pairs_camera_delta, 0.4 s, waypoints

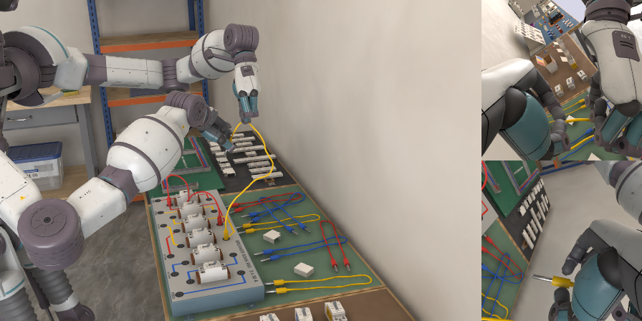R -23 -49 1497, 69 56 47, -18 -49 85, 11, tips 24 36 133, 26 81 135, 9 55 93. L 16 -108 1478, 4 94 35, -24 -33 91, 0, tips 24 -48 134, 28 -64 136, 9 -56 78. Base. Camera 843, -4 -92 -38

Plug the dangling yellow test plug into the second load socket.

R: position x=+3 y=+1 z=+0 grip=+1 thumb thumb_x=+0 thumb_y=-1 thumb_z=+0 index index_x=+0 index_y=+0 index_z=+0 middle middle_x=+0 middle_y=+0 middle_z=+1 | L: position x=+0 y=+0 z=+0 grip=+1 thumb thumb_x=+4 thumb_y=-24 thumb_z=-15 index index_x=+5 index_y=+21 index_z=-16 middle middle_x=+0 middle_y=+0 middle_z=+0 | base forward=+0 left=+0 turn_left=+0.0
